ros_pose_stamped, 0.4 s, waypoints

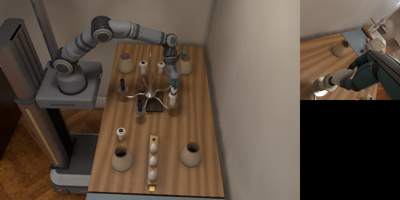R 571 -25 237, 2 0 -100, 18 -98 1, 12, tips 11 22 105, 14 56 105, 5 38 58. Base. Camera 481 -927 1165, -2 65 -76, 100 4 1
pose: {position: {x: 0.5713, y: -0.0245, z: 0.2365}, orientation: {x: 0.996, y: 0.089, z: 0.008, w: 0.003}}
gripper: {position: 0.0123}
thumb: {thumb_x: 0.0109, thumb_y: 0.0222, thumb_z: 0.1053}
index: {index_x: 0.0138, index_y: 0.0562, index_z: 0.1050}
middle: {middle_x: 0.0055, middle_y: 0.0380, middle_z: 0.0576}
base: {forward: 0.0000, left: 0.0000, turn_left: 0.000}

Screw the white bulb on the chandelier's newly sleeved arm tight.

pose: {position: {x: 0.5720, y: -0.0246, z: 0.2364}, orientation: {x: 0.996, y: 0.088, z: 0.008, w: 0.003}}
gripper: {position: 0.0194}
thumb: {thumb_x: 0.0110, thumb_y: 0.0176, thumb_z: 0.1054}
index: {index_x: 0.0142, index_y: 0.0614, index_z: 0.1050}
middle: {middle_x: 0.0055, middle_y: 0.0380, middle_z: 0.0569}
